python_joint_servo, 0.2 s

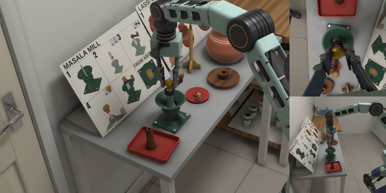R joints 8 40 5 68 -3 72 -129, 630 -49 185, 0 0 -100, 81 58 0, 30. Torso joints 329. Camera -358 805 1202, 62 -46 -64, -65 -75 -9
arm.servo_j([0.133, 0.696, 0.088, 1.183, -0.055, 1.262, -2.244])
arm.gripper.move(0.030)
torso.move(0.329)

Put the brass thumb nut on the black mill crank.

arm.servo_j([0.134, 0.699, 0.088, 1.190, -0.056, 1.252, -2.243])
arm.gripper.move(0.021)
